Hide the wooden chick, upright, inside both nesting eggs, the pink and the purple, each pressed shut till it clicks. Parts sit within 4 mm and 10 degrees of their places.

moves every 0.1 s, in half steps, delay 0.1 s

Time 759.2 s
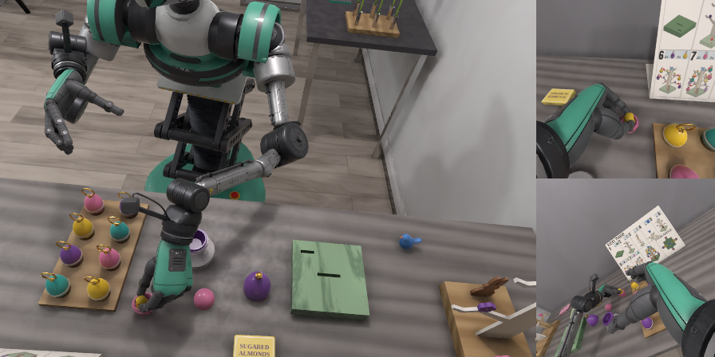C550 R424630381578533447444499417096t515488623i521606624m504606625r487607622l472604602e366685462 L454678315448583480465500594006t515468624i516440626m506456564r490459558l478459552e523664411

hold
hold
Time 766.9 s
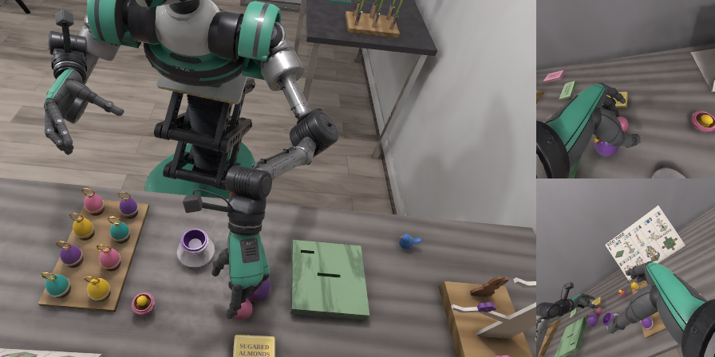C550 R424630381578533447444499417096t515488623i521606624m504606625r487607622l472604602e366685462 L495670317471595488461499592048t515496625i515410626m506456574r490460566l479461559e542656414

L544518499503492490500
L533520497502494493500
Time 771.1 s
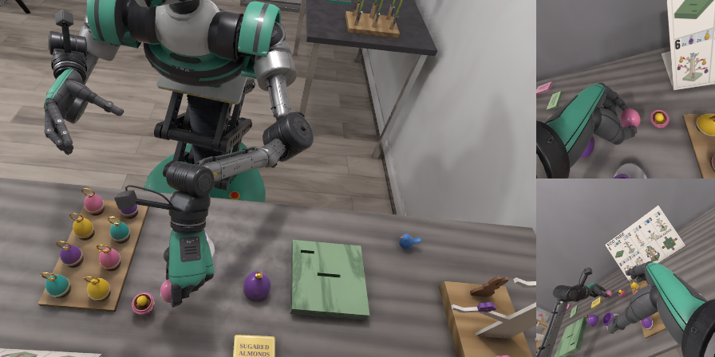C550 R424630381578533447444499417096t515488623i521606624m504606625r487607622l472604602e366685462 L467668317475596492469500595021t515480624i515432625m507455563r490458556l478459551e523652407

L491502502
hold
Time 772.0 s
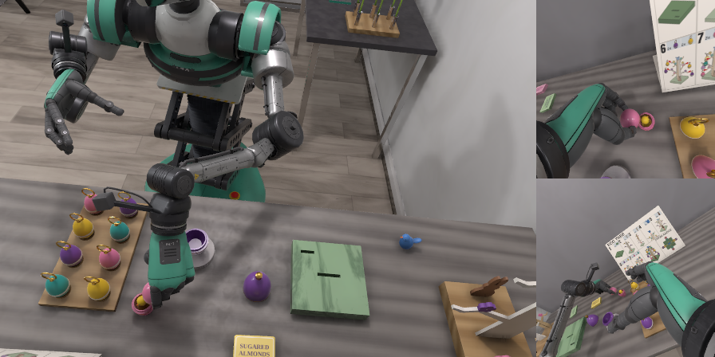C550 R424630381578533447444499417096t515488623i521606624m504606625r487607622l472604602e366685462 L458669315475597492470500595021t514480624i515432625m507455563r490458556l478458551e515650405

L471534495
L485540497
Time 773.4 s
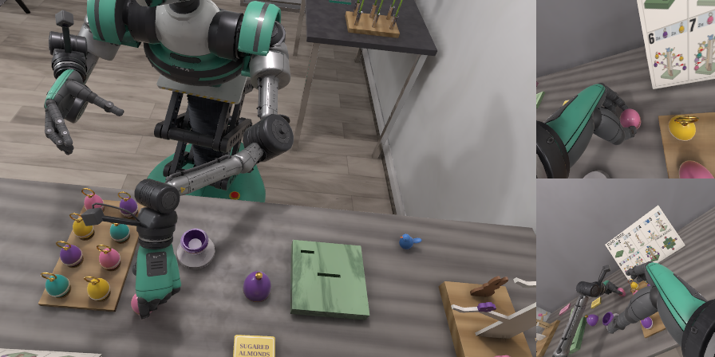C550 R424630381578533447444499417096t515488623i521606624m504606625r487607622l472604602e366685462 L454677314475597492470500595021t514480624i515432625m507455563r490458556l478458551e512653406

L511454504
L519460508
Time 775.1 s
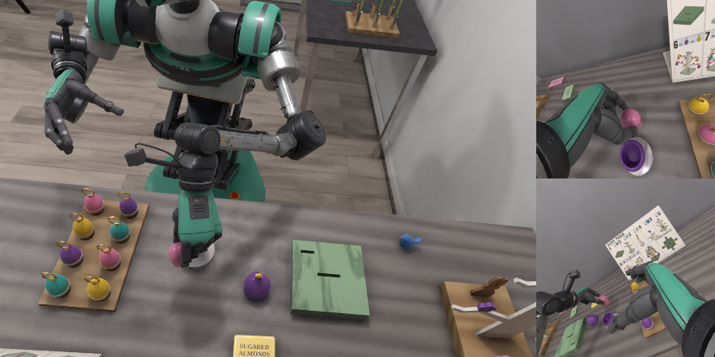C550 R424630381578533447444499417096t515488623i521606624m504606625r487607622l472604602e366685462 L475658335475596491466500594022t516481625i515432626m507455563r490457556l478458551e538654412

L559494563502496499500t501485497
L546502553
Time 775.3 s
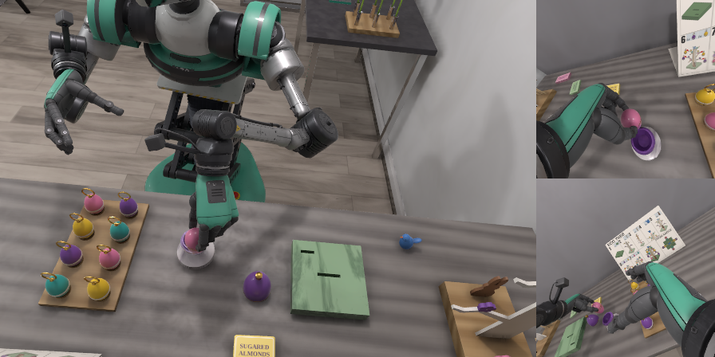C550 R424630381578533447444499417096t515488623i521606624m504606625r487607622l472604602e366685462 L481657342476597490464501593022t516481624i515432626m507455563r490457556l478458551e545655416

L535506539502498499500t500485497i502515496
L520506523
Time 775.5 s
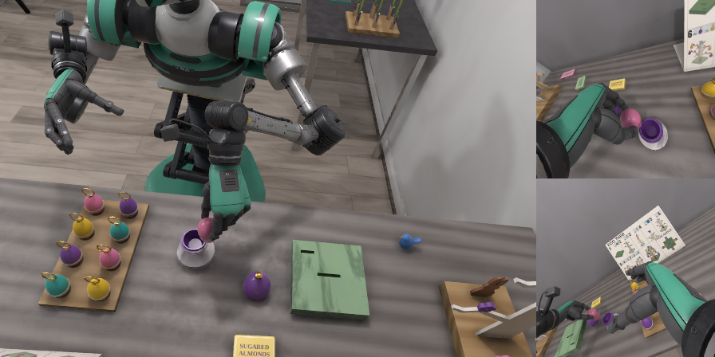C550 R424630381578533447444499417096t515488623i521606624m504606625r487607622l472604602e366685462 L485658347476597490464500593022t516481624i515432626m507455563r490457556l478458551e549656419

hold
hold
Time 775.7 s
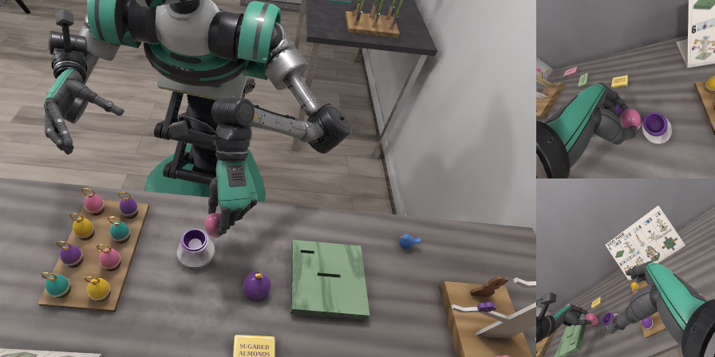C550 R424630381578533447444499417096t515488623i521606624m504606625r487607622l472604602e366685462 L487658349476597490463500593022t516481624i515432626m507455563r490457556l478458551e550656419

hold
L500500500
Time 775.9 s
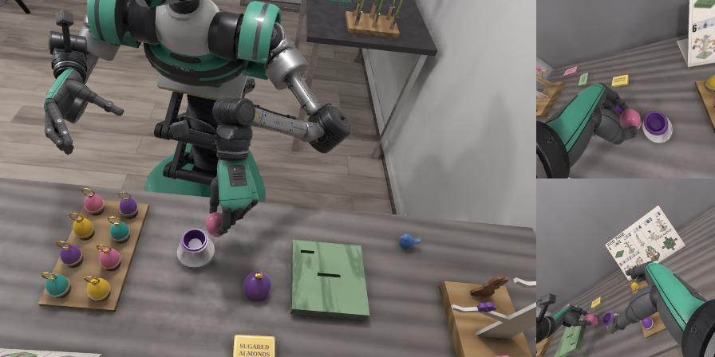C550 R424630381578533447444499417096t515488623i521606624m504606625r487607622l472604602e366685462 L487658349476597490463500593022t516481624i515432626m507455563r490457556l478458551e550656419

hold
L500502500t500486497
hold
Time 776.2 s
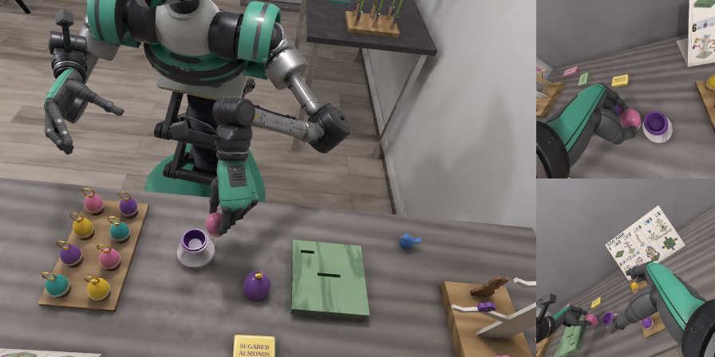C550 R424630381578533447444499417096t515488623i521606624m504606625r487607622l472604602e366685462 L487658349476597491463500593022t516481624i515432626m507455563r490457556l478458551e550656419

Li502514496
hold
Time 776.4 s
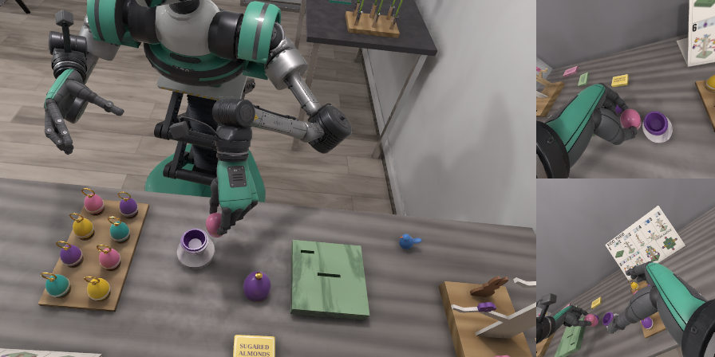C550 R424630381578533447444499417096t515488623i521606624m504606625r487607622l472604602e366685462 L487659349476597491463500593023t515481624i515432626m507455563r490457556l478458551e550656419

hold
L480498497t501487498i502513497
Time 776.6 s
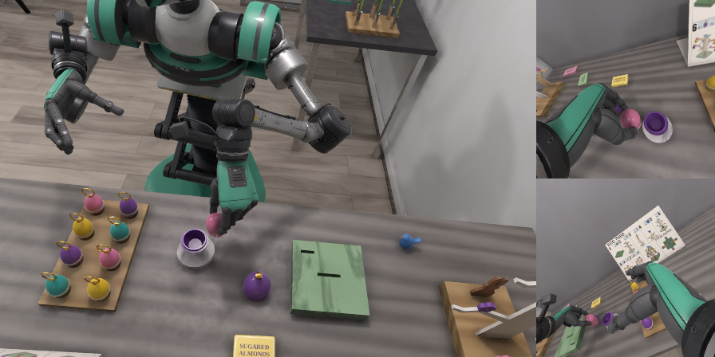C550 R424630381578533447444499417096t515488623i521606624m504606625r487607622l472604602e366685462 L487659349476597491463500593023t515481624i515432625m507455563r490457556l478458551e550656419

L460500493i502512497
L444506490t501488498i502511497
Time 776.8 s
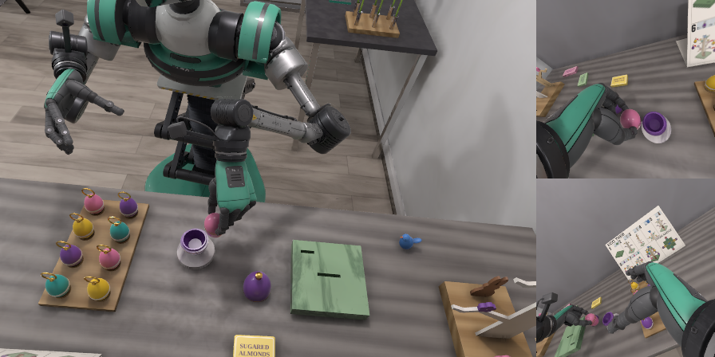C550 R424630381578533447444499417096t515488623i521606624m504606625r487607622l472604602e366685462 L484659348476597491463500593023t515482624i515432626m507455563r490457556l478458551e547656417

L445516491
L461530495t500489499i501511498
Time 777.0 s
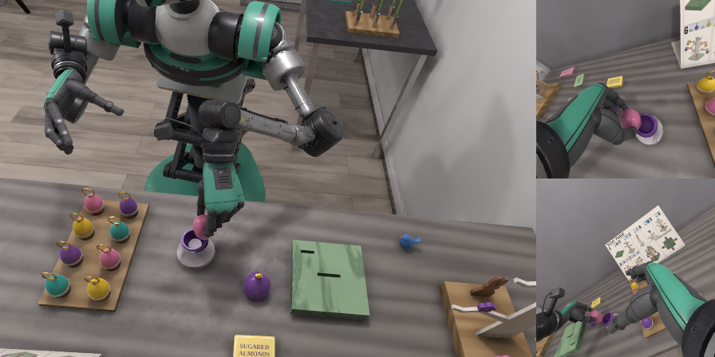C550 R424630381578533447444499417096t515488623i521606624m504606625r487607622l472604602e366685462 L478660347477597491463500593023t515482624i515432625m507455563r490457556l478458551e543657415

L479542496i501510498
L493546498
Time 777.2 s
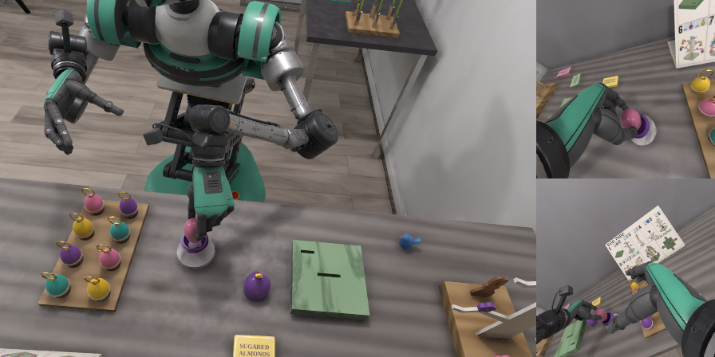C550 R424630381578533447444499417096t515488623i521606624m504606625r487607622l472604602e366685462 L475664347477597491463500593023t515482625i515432626m507455563r490457556l478458551e541659415

L497536500t501489498e510510510
L500520503
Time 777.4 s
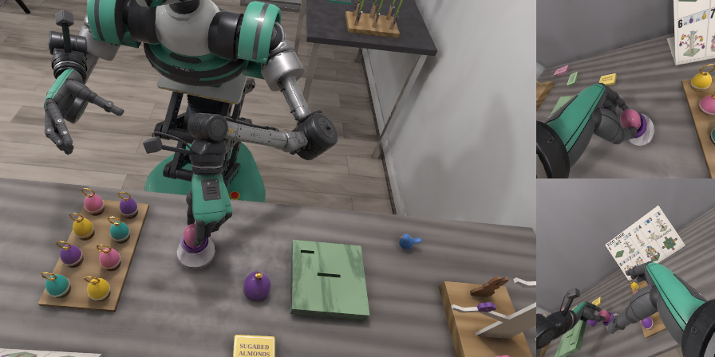C550 R424630381578533447444499417096t515488623i521606624m504606625r487607622l472604602e366685462 L475668347477597491463500593023t514481625i515432626m507455563r490457556l478458551e542660416

L501506502
hold
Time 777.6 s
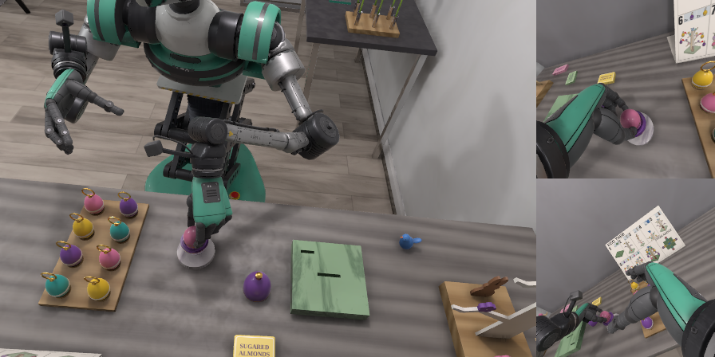C550 R424630382578533447444499417096t515488623i521606624m504606625r487607622l472604602e366685462 L475669347476597490463500593023t515481624i515432626m507455563r490457556l478458551e543660417

hold
L500502500501500502500
hold
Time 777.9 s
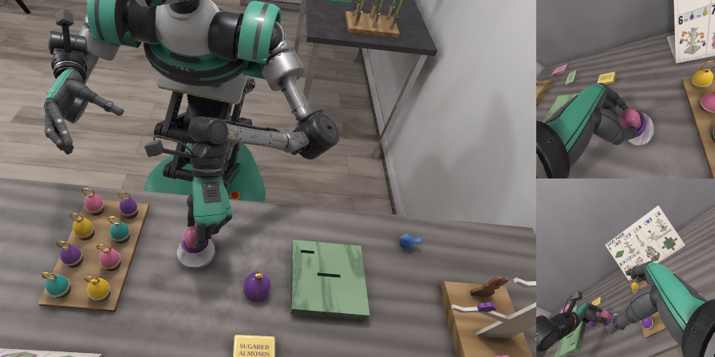C550 R424630381578533447444499417096t515488623i521606624m504606625r487607622l472604602e366685462 L475669347476597490463500593023t515481624i515432626m507455563r490457556l478458551e543660417

hold
L500500500t501495499i501505499
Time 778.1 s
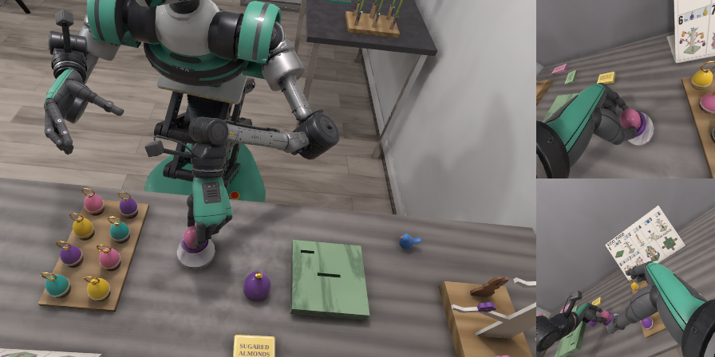C550 R424630381578533447444499417096t515488623i521606624m504606625r487607622l472604602e366685462 L475669347476597491463500593023t515482624i515432626m507455563r490457556l478458551e543660417

L500498500t499500500i500501500
Lt500501500i500499500
L498492501t500501500i500498500
L498472501t500502500i500498500
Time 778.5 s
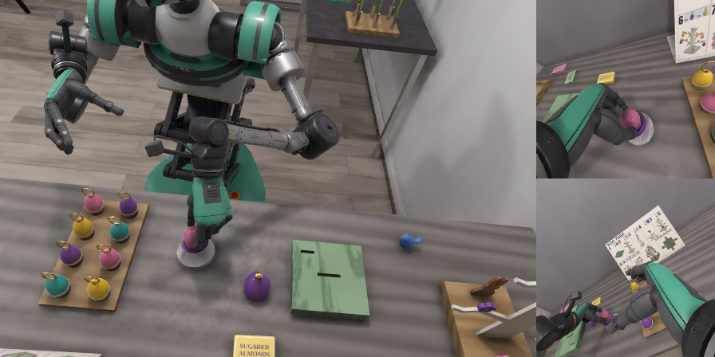C550 R424630381578533447444499417096t515488623i521606624m504606625r487607622l472604602e366685462 L475669347476597491463500593025t515483624i515430626m507455563r490457556l478458551e543660416

L506452501498498501500t500503500i500497500
L530442497495488506500t500507500i500489500m500501504r500502503l500501503
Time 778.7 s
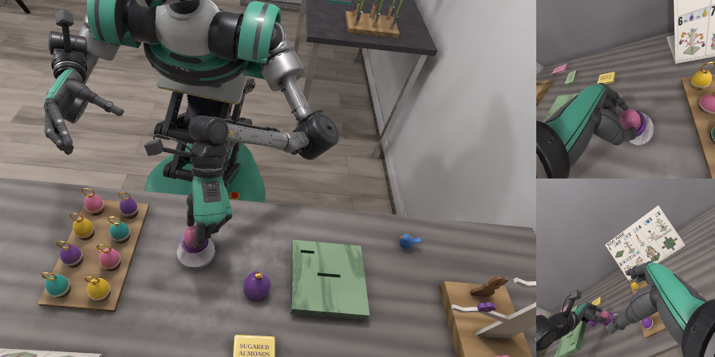C550 R424630381578533447444499417096t515488623i521606624m504606625r487607622l472604602e366685462 L475666347476597491463500593027t515484624i515429626m507455563r490457556l478458551e542658415

L561448494490476513500m500502507r500503504
L591468491486470518500t500503500m500502507r500502506l501502506
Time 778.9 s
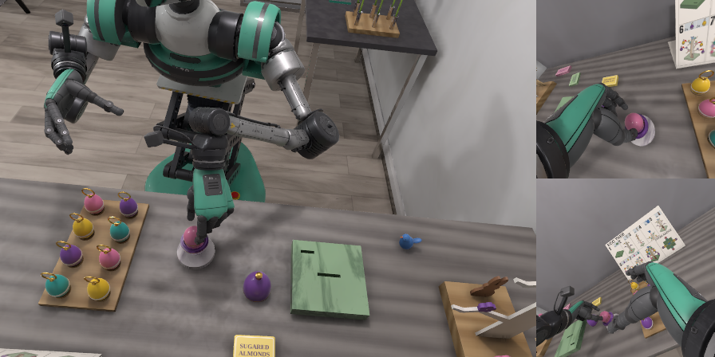C550 R424630381578533447444499417096t515488623i521606624m504606625r487607622l472604602e366685462 L478660346474596487459501591033t514488624i515423626m507456565r490458558l478459552e545657416

L609490487486468518500t500499500m500500506l500501504e575500551
L615510485488468517500m499499504r500500503l500500502e579500563
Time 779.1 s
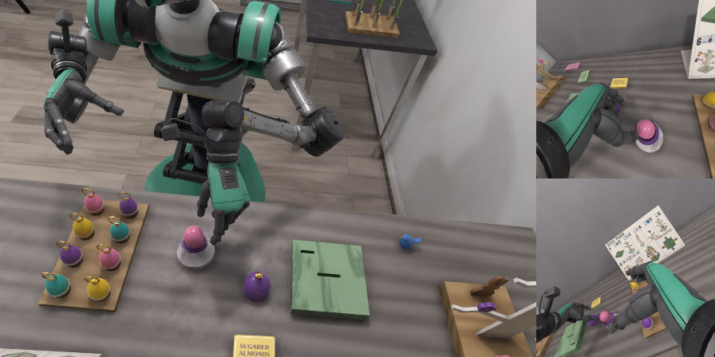C550 R424630381578533447444499417096t515488623i521606624m504606625r487607622l472604602e366685462 L488657345469593480449502586036t514490624i515419626m507457570r490460561l479460555e552657421

L612518485488468517500m499499503r500500502l500500502e573496565
L602522485486468518500m500500502r500500502
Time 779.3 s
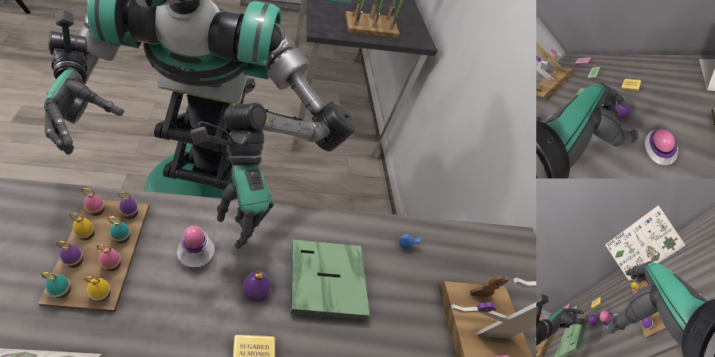C550 R424630381578533447444499417096t515488623i521606624m504606625r487607622l472604602e366685462 L499658343466590472440502580035t515488624i515419626m506456573r490460563l478460556e559657428

L592524485486470518500r500500502
L572524482490476513500r500500502l500500502
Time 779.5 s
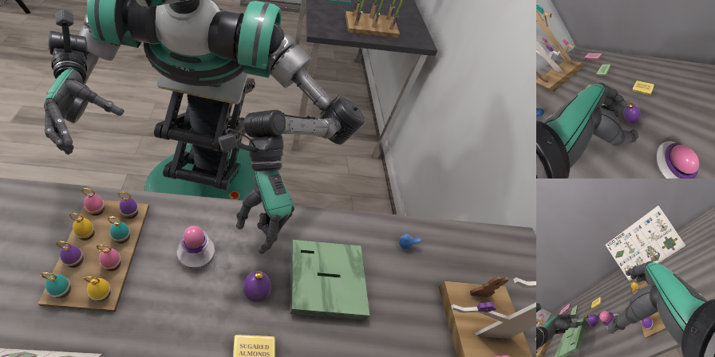C550 R424630381578533447444499417096t515488623i521606624m504606625r487607622l472604602e366685462 L509661341464586464431501573035t515488624i515419626m506457574r490460564l478460558e565657434

L553522484495482509500
L529512488
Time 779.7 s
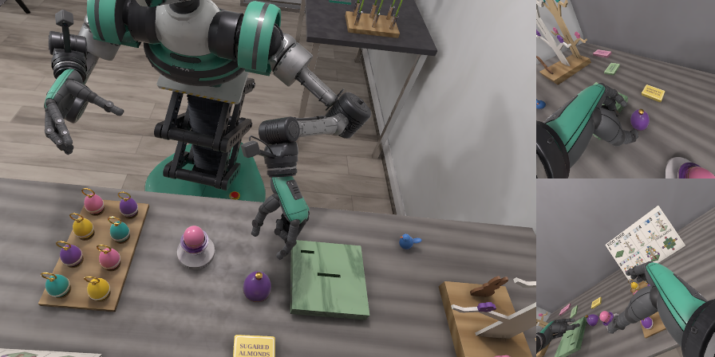C550 R424630381578533447444499417096t515488623i521606624m504606625r487607622l472604602e366685462 L516663339463583459426500567035t515488624i515419626m506457574r490460565l478461559e567656437

L512504496498496501500
hold
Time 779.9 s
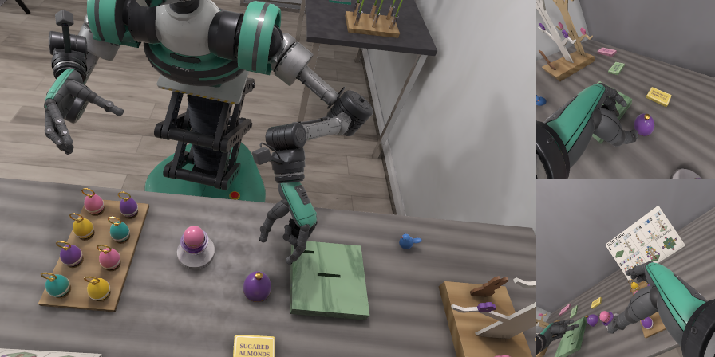C550 R424630381578533447444499417096t515488623i521606624m504606625r487607622l472604602e366685462 L518664338463582457424500565035t515488624i515419626m506457574r490460566l478460560e567656438

hold
hold
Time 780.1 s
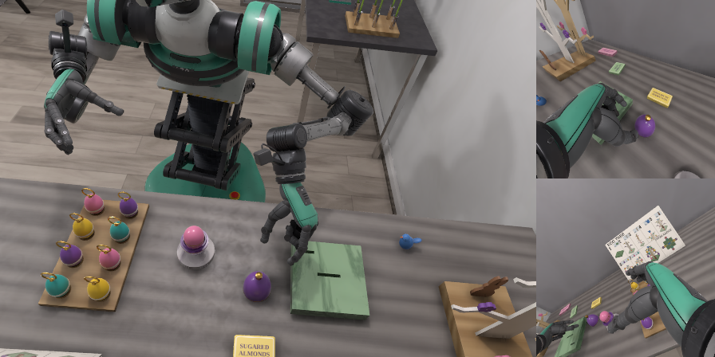C550 R424630381578533447444499417096t515488623i521606624m504606625r487607622l472604602e366685462 L519664338463582457424500565035t515488624i515419626m506457574r490460566l478460560e568656438

L487510487t500495500i500505500
L476520475
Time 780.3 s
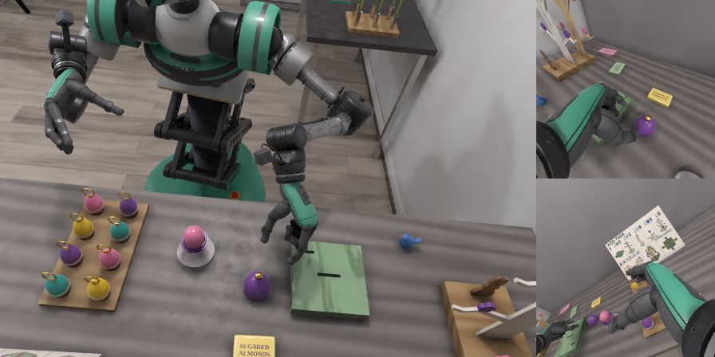C550 R424630382578533447444499417096t515488623i521606624m504606625r487607622l472604602e366685462 L518664337463582457424500565034t515487624i515420626m506457574r490460566l478460560e567657437

L470530468
L473532468t500496500i500507500
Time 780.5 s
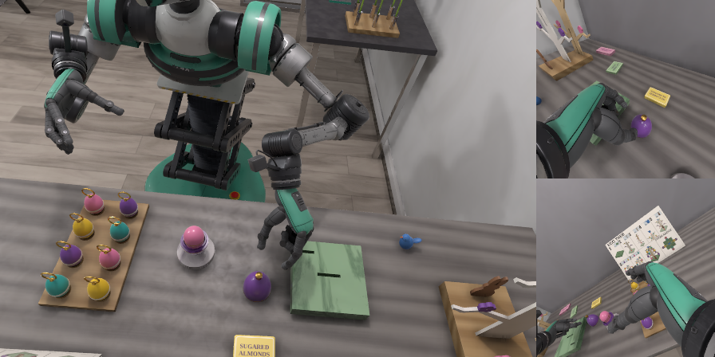C550 R424630381578533447444499417096t515488623i521606624m504606625r487607622l472604602e366685462 L515667334463582457424500565029t515484624i515423626m506457574r490460566l478460560e563660434

L475532471t500496500i500507500
L480530477t500496500i500507500
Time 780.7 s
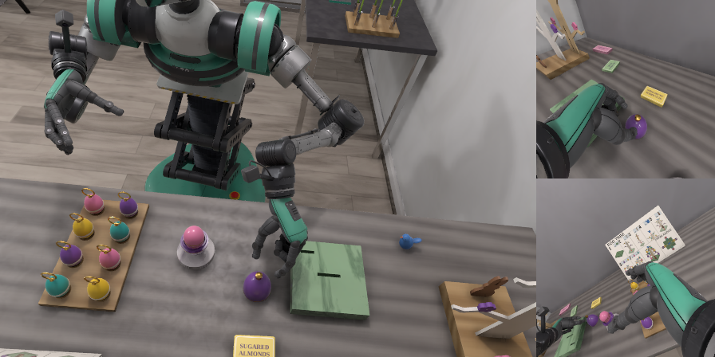C550 R424630381578533447444499417096t515488623i521606624m504606625r487607622l472604602e366685462 L512671331463582457424500565024t515482624i515428626m507457574r490460566l478460560e560662432

L485522484t500496500i500508499
L490516490t500496500i500508500
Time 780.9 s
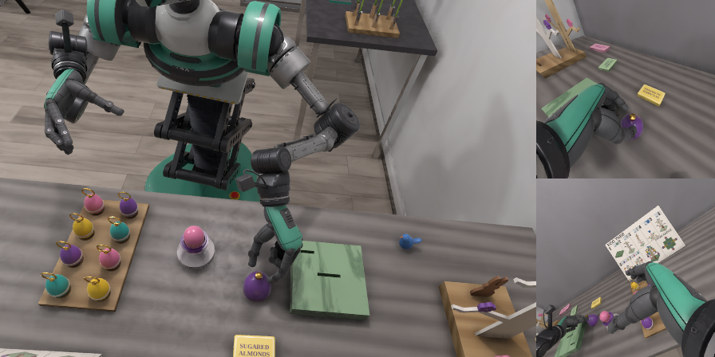C550 R424630381578533447444499417096t515488623i521606624m504606625r487607622l472604602e366685462 L511673329463583457424500565020t515479624i515431626m507457574r490460566l478460560e559663431

L495508494t500496500i500507500
L499504498t500495500i500506500
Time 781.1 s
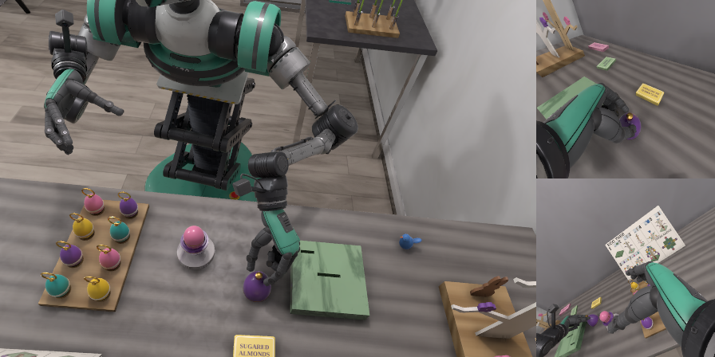C550 R424630381578533447444499417096t515488623i521606624m504606625r487607622l472604602e366685462 L510674328463582457424500565015t515477625i515436626m507457574r490460566l478460560e558664430

Lt500495500i501507500
Lt500495500i501507500
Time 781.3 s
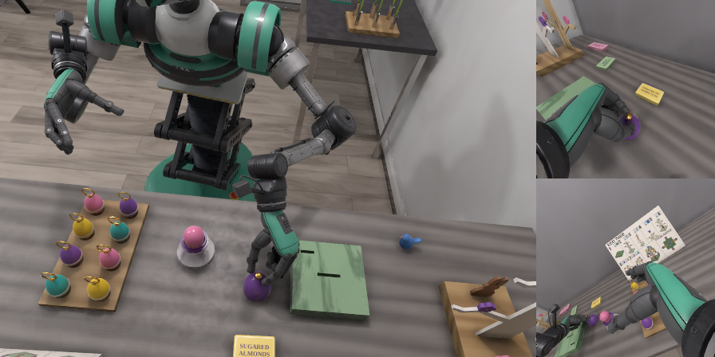C550 R424630381578533447444499417096t515488623i521606624m504606625r487607622l472604602e366685462 L510675328463582457424500565011t515474625i515440626m507457574r490460566l478460560e558664431

Lt500495500i501507500
Lt500495500i501507499
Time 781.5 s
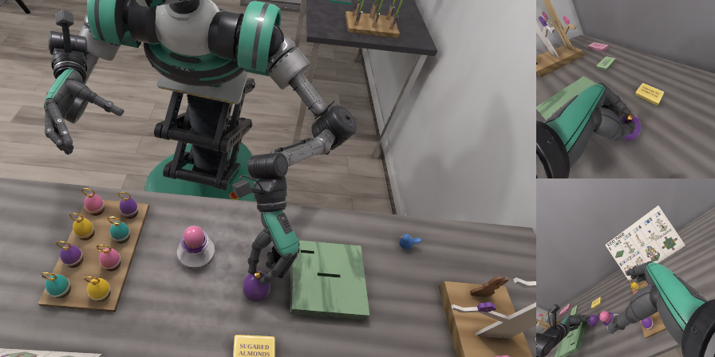C550 R424630381578533447444499417096t515488623i521606624m504606625r487607622l472604602e366685462 L510675328463582457424500565006t515471625i516444626m507457574r490460566l478460560e558664431

Lt500497500i500504500
L500498500t500495499i501506498
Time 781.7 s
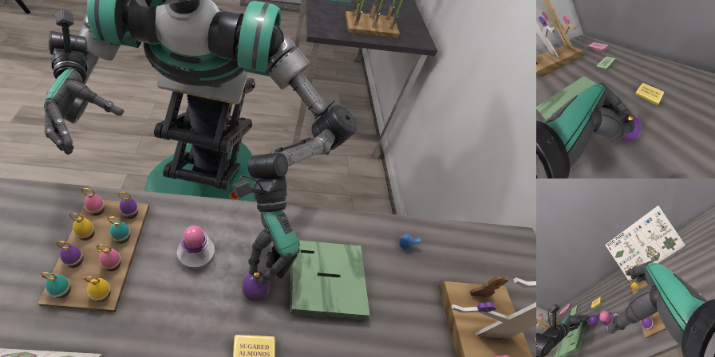C550 R424630381578533447444499417096t515488623i521606624m504606625r487607622l472604602e366685462 L510675328463582457424500565005t515471625i516445626m507457574r490460566l478460560e558664431

L498494501t501491497i502510496m500500497r500500497l501500498
L496474505500504500500t501489496i502511495
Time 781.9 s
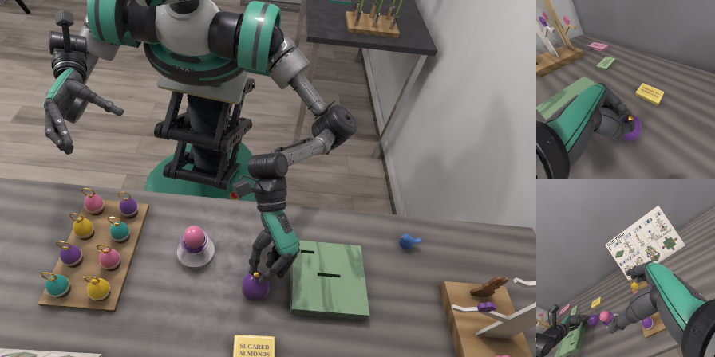C550 R424630381578533447444499417096t515488623i521606624m504606625r487607622l472604602e366685462 L510674328463582457424500565004t515471625i516446626m507457574r490460565l478460559e558664430

L490450513500508500500t501487496i502512496m500500497r500500497l501500497e507480492
L478428530500512500500m500500497r500500497
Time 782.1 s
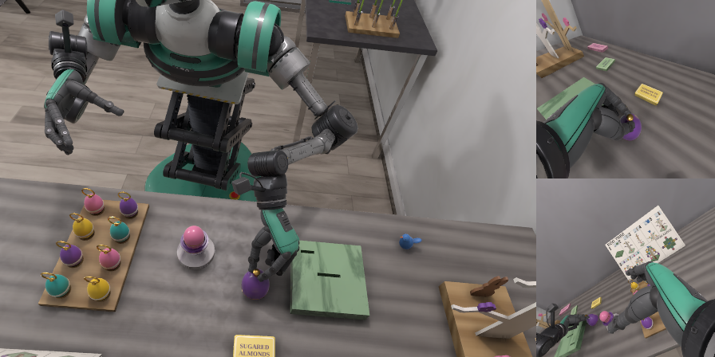C550 R424630381578533447444499417096t515488623i521606624m504606625r487607622l472604602e366685462 L509670329462582458426500567004t515470624i516446626m507457571r490460563l479460557e558662430

L461418548500516500500t501488497m500500497l501500498
L451416561500520500500m500500497r500500497l500500498
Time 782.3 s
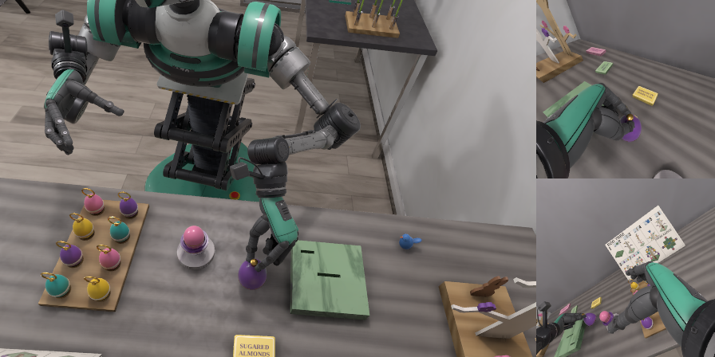C550 R424630381578533447444499417096t515488623i521606624m504606625r487607622l472604602e366685462 L506662334460582460429500570003t515470624i516446626m507457569r490460561l479460556e559660429

L446420567500522500500
L444430568500522500500m500500497r500500497l500500498
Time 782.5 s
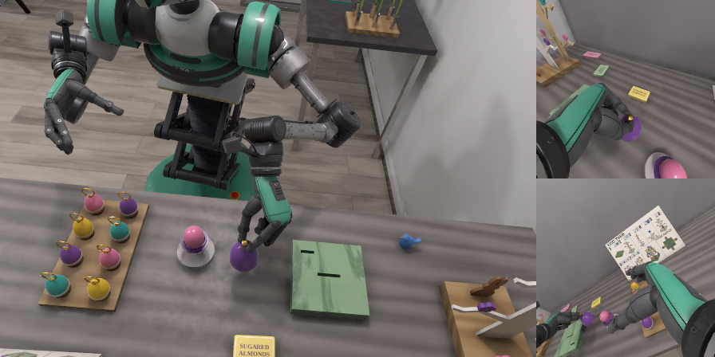C550 R424630381578533447444499417096t515488623i521606624m504606625r487607622l472604602e366685462 L500654340458582462434500575003t515470624i516446626m507457568r491460560l479460555e559658428

L446442564500520500500
L453464557500516500500m500500497r500499498l500499498
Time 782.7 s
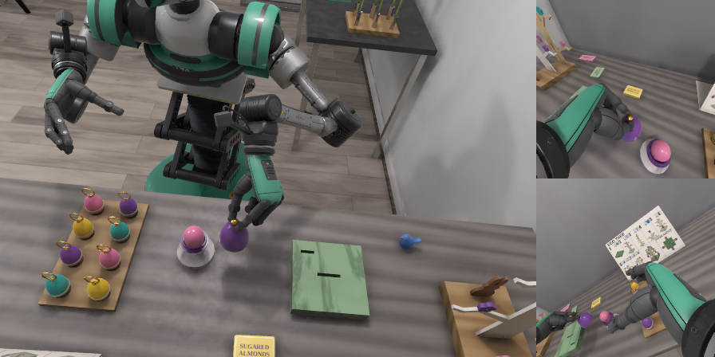C550 R424630381578533447444499417096t515488623i521606624m504606625r487607622l472604602e366685462 L495648347455582465440501580003t515470624i516446626m507457566r491460558l479460554e558657427

L463482546501512502500e498494497
L478494527t502490498i502511496m500499498r499499499l500499498
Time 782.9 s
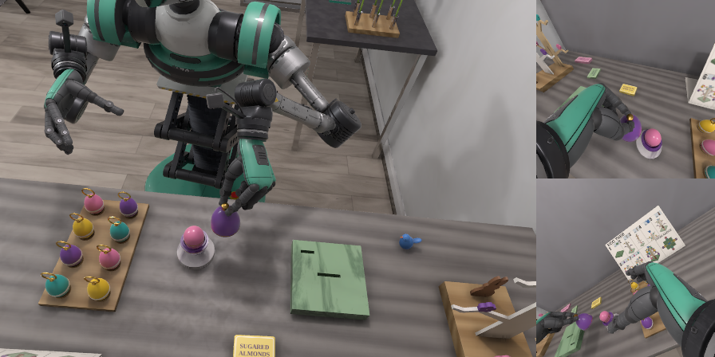C550 R424630381578533447444499417096t515488623i521606624m504606625r487607622l472604602e366685462 L491646352454582467443501582003t515470624i516446626m507457565r491459558l479460553e558657426

Lt502493499i501507498r499499499l500499499
L498500501t502494499i501506498m500499501r499499500l500500501
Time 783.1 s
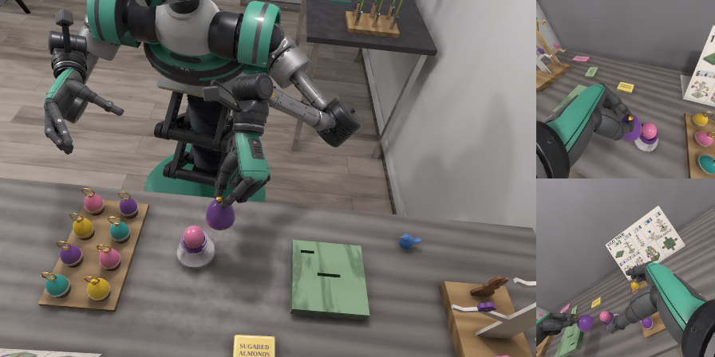C550 R424630382578533447444499417096t515488623i521606624m504606625r487607622l472604602e366685462 L490646353453582468444500583004t515470625i517446626m507456564r490459557l478459552e558657426

Lm500500503r500499502
hold
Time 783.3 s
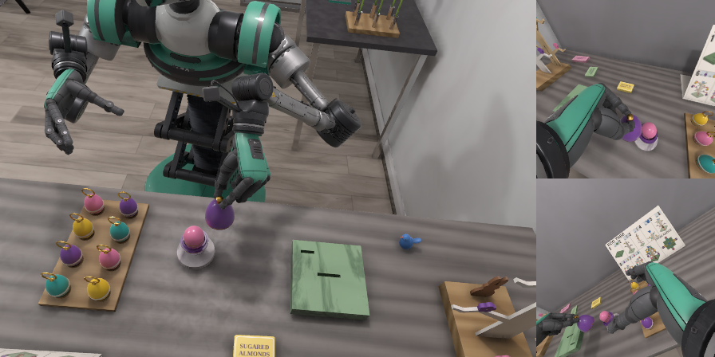C550 R424630381578533447444499417096t515488623i521606624m504606625r487607622l472604602e366685462 L489646353453582468444500583005t515470625i517446626m507456565r490458558l478459553e558657426

Lr500500502l501500501
hold
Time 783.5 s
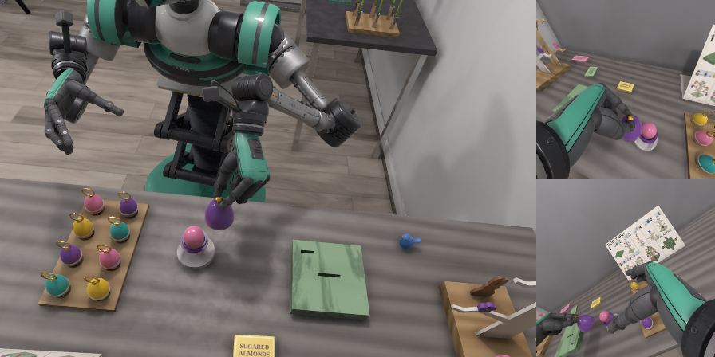C550 R424630381578533447444499417096t515488623i521606624m504606625r487607622l472604602e366685462 L489646353453582468444500583005t516470625i517446626m507456566r490458560l479459554e558657426

hold
L500498500
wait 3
L481498495
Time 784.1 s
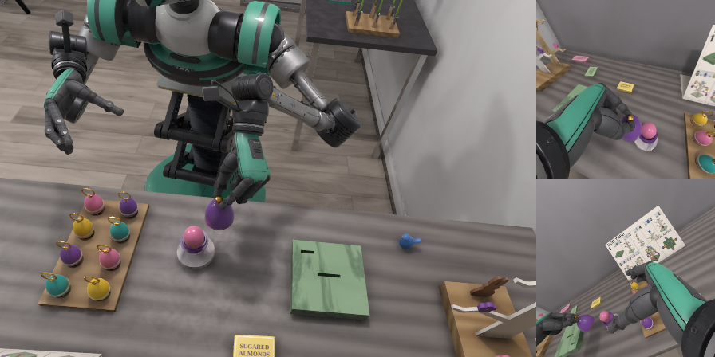C550 R424630381578533447444499417096t515488623i521606624m504606625r487607622l472604602e366685462 L489646353453582468444500583005t516470625i517446626m507456566r490458560l479459554e558657426

L461500485m500500501l500501501
L447502477
